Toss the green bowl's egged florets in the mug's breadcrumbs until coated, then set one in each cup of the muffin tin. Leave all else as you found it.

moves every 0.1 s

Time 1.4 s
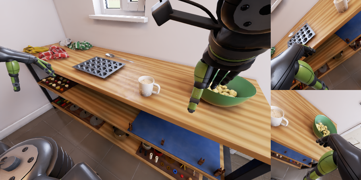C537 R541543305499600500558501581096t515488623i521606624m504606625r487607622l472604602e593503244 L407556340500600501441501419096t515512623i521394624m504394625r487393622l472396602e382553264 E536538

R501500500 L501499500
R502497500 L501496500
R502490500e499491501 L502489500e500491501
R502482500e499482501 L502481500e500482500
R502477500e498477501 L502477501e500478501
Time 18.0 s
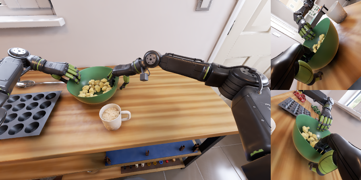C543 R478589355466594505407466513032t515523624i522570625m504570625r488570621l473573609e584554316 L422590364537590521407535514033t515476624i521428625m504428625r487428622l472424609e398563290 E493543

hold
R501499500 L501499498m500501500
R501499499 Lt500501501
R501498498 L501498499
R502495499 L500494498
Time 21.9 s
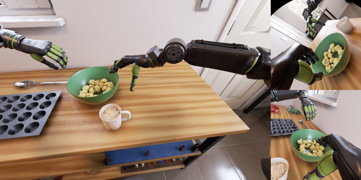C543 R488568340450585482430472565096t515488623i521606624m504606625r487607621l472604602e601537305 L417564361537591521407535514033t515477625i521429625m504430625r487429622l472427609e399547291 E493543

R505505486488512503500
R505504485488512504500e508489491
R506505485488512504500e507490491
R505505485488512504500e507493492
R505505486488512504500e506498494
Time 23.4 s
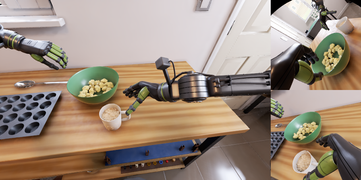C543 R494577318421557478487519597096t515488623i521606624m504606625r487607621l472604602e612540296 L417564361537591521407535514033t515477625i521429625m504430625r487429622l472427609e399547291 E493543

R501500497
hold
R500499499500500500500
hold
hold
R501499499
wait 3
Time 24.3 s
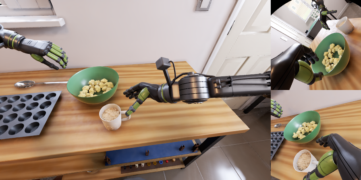C543 R495577318420556478488521597096t515488623i521606624m504606625r487607621l472604602e612540296 L417564361537591521407535514033t515477625i521429625m504430625r487429622l472427609e399547291 E493543

R496503498
R491508497
R485513496
R482516495e481509518
R481516494e480509518
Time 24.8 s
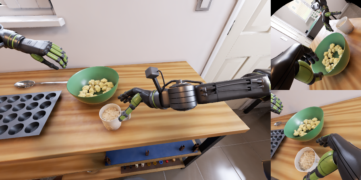C543 R487583316420556478487521597096t515488623i521606624m504607625r487607621l472604602e606543302 L417564361537591521407535514033t515477625i521429625m504430625r487429622l472427609e399547291 E493543

R482515494
R483513494
R484512495t500510501i500492501m500494500r500495500l500496502
R487509495
R491506496t500509501i500493501m500494500r500495500l500497501
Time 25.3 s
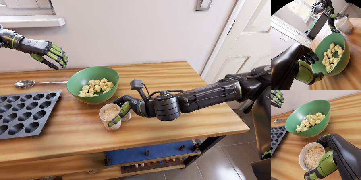C543 R479590314421556478488521597088t515497624i521598625m504601625r488602621l472600604e596549310 L417563361537591521407535514033t515477625i521429625m504430625r487429622l472427609e399547291 E493543

R496503498t500507500i500495500m500494500r500495500
Rt500507500i500495500m500494500r500495500l500501500
Rt499502500m500494500r500495500l500493504
Ri500495500m500494500r500495500l501482505
Rt500504500i500499500m500499500r500492500l500497501
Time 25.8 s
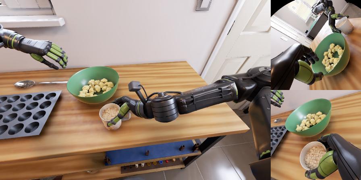C543 R478591314420556478488521597078t515500624i521593625m504595625r488596621l472594608e594551311 L417563361537591521407535514033t515477625i521429625m504430625r487429622l472427609e399547291 E493543

Rt501517500i500495500m500498500l500497501
Rt502529499i500491501m500496501
Rt502535496i499485500m500493500r500496500
Rt501532497i499484501m500492500r500495501
Ri499482500m500490499r500494501
Rt500529496
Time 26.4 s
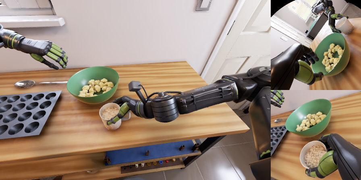C543 R478590314420556478488521597073t516506624i521593625m504595625r487593622l472591609e594550311 L417563361537591521407535514033t515477625i521429625m504430625r487429622l472427609e399547291 E493543

hold
R501496499t499530496r501495500
R501490499
R501480499e499484498
R500472499e501478498
R500463500e501470495
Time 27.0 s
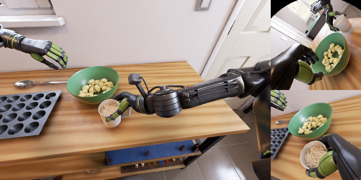C543 R478583313420556478488521597073t516506624i520593625m503595625r487594622l472591609e595545310 L417564361537591521407535514033t515477625i521429625m504430625r487429622l472427609e399547291 E493543

R500457502e502466493
R498455507501498500500e502467491
R495454514502495499500e500468491
R492461524503493498500
R489468534504492498500
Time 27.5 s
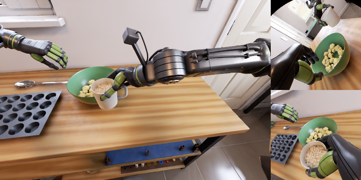C543 R476561320423558474482519597073t516506624i520593625m503595625r487594622l472591609e594528307 L417564361537591521407535514033t515477625i521429625m504430625r487429622l472427609e399547291 E493543

R486477542504492498500
R484483547504491498500
R483487549504491498500
R483488550504491498500
R483488551504491498500
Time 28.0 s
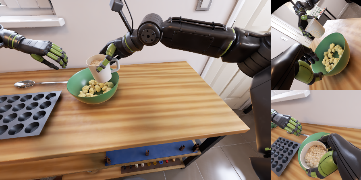C543 R466552346430563466466513593073t516506624i520593625m503595625r487594622l472591609e581530313 L417564361537591521407535514033t515477625i521429625m504430625r487429622l472427609e399547291 E493543

R484490550504492498500t501532495i500482500m501489500r501496500l500498501
R485496547505492498500
R486502543505492498500e451510507
R489510534506493498500
R493514524508495497500t501533495i500480500m500488499l500499500
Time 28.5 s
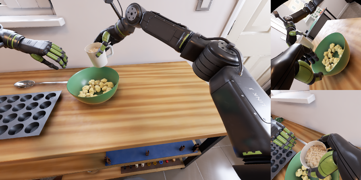C543 R458552370439569460452507587073t516507624i521594625m504595625r487594621l472589609e556537319 L417564361537591521407535514033t515477625i521429625m504430625r487429622l472427609e399547290 E493543

R497514514511497496500
R499511506514498495500
R500507501517500495500
R500504498518501495500
R501503496517500494500
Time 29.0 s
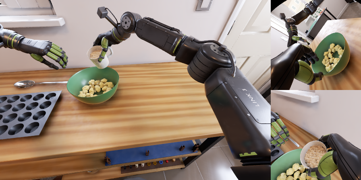C543 R456559375447582479449489585073t516507624i521593625m503595625r487594621l472588609e555538319 L417564361537591521407535514033t515477625i521429625m504430625r487429622l472427609e399547290 E493543

R500504496517500494500
R501504497515500495500e507488497
R501503497513500496500e506490497
R501501497510500497500
R501500498506500498500
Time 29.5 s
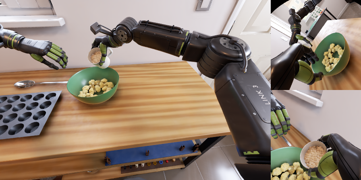C543 R456562375455589501447472580073t516507624i521593625m503595625r487594621l472588609e559533318 L417564361537591521407535514033t515477625i521429625m504430625r487429622l472427609e399547291 E493543

hold
R501498499501500500500
hold
hold
hold
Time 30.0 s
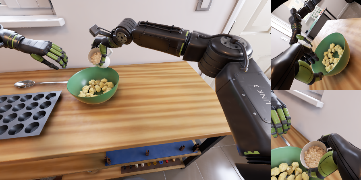C543 R456562375456589504447470579073t516507624i521593625m503595625r487594621l472588609e559532318 L417564361537591521407535514033t515477625i521429625m504430625r487429622l472427609e399547291 E493543

hold
R501498498502500500500
R501498498505500499500
R501497496508500497500
R500496495512500496500
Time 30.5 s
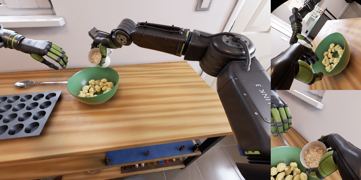C543 R456562374458590510446466577073t516507624i521593625m503595625r487594621l472588609e560531317 L417564361537591521407535514033t515477625i521429625m504430625r487429622l472427609e399547291 E493543

R499495494515500495500
R499496494517500495500e499487496
R499496494517500495500
R499496494517500495500
R499496494517500494500
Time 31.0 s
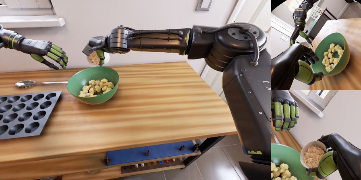C543 R456560373465587534443451566073t516507624i521593625m503595625r487594621l472588609e560526316 L417564361537591521407535514033t515477625i521429625m504430625r487429622l472427609e399548291 E493543

R500496494517500494500
R500496494517500495500
R500496494516500495500e496502501
R499496494515500496500e495501500
R499496494513500496500
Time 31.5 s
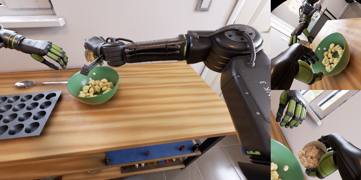C543 R455558371474574562437438547073t516507624i521593625m503595625r487594621l472588609e559527316 L417564361537591521407535514033t515477625i521429625m504430625r487429622l472427609e399547291 E493543

R499496494512500496500
R500495494511500496500
R500496494511500497500
R499496494511500497500
R499497494511500496500
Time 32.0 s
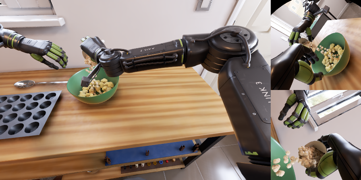C543 R454556369479561577432434533073t516507624i521593625m503595625r487594621l472588609e557528316 L417563361537591521407535514033t515477625i521429625m504430625r487429622l472427609e399547291 E493543

R500496494511500496500
R500496494511501497500e494499500
R500496494511501497500e493499500
R499496494511500496500e494500500
R499497494510500496500e494501500
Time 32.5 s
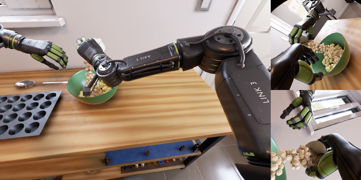C543 R453555367483545588428434520073t516507624i521593625m503595625r487594621l472588609e555528316 L417564361537591521407535514033t515477625i521429625m504430625r487429622l472427609e399548291 E493543

R500497495510500497500e494501500
R500497495510500497500e495500500
R500497495508500498500e495500500
R500497496506500498500
hold
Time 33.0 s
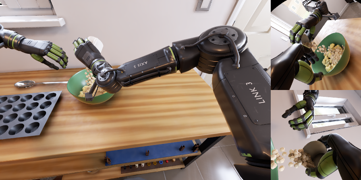C543 R453553365485532594425435510073t516507624i521593625m503595625r487594621l472588609e552528316 L417564361537591521407535514033t515477625i521429625m504430625r487429622l472427609e399548291 E493543

R501499499501500500500
R501499499501500500500
hold
hold
R502498499
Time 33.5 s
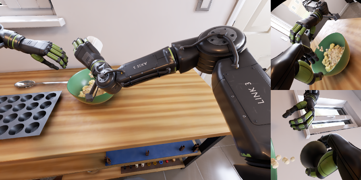C543 R453553365485530594424436508073t516507624i521593625m503595625r487594621l472588609e552528316 L417564361537591521407535514033t515477625i521429625m504430625r487429622l472427609e399548291 E493543

hold
hold
hold
hold
hold
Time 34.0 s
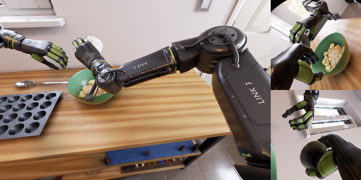C543 R453553365485530594424436508073t516507624i521593625m503595625r487594621l472588609e552528316 L417564361537591521407535514033t515477625i521429625m504430625r487429622l472427609e399548291 E493543

hold
hold
hold
hold
R501498500497500501500
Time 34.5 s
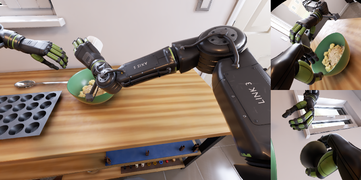C543 R453553365485530594424436508073t516507624i521593625m503595625r487594621l472588609e552528316 L417564361537591521407535514033t515477625i521429625m504430625r487429622l472427609e399548291 E493543

R502498502494500502500
R503497504490500503500
R504497505486500505500
R504497506484500506500e507497499
R504499507483500506500e506495498
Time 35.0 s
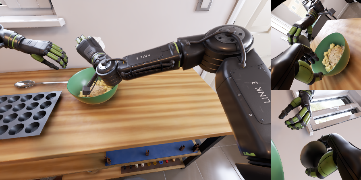C543 R454553367482548586429434523073t516507624i521593625m503595625r487594621l472588609e555527316 L417564361537591521407535514033t515477625i521429625m504430625r487429622l472427609e399548291 E493543

R504499507483499505500
R504501507483499505500
R504502507483500506500
R504503507483500506500
R504502506484500505500
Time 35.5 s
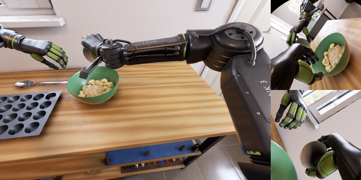C543 R455556371476571566435438544073t516507624i521593625m503595625r487594621l472588609e559526316 L417564361537591521407535514033t515477625i521429625m504430625r487429622l472427609e399547291 E493543

R504501506484500505500e501495498
R504501505483500506500e500494498
R504501505483500506500
R503500505483500506500
R503501506483500505500
